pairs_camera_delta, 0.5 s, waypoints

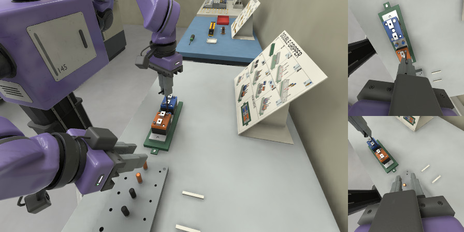R -81 81 331, 49 17 86, 72 47 -50, 26. L -24 -81 518, 3 72 69, 73 46 -51, 4. Base. Camera 471, 0 -73 -68

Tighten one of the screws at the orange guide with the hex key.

R: position x=+0 y=+0 z=+0 | L: position x=-1 y=+10 z=+10 rotation rx=+0.5 ry=-0.1 rz=+0.1 grip=-4 | base forward=+0 left=+0 turn_left=+0.0
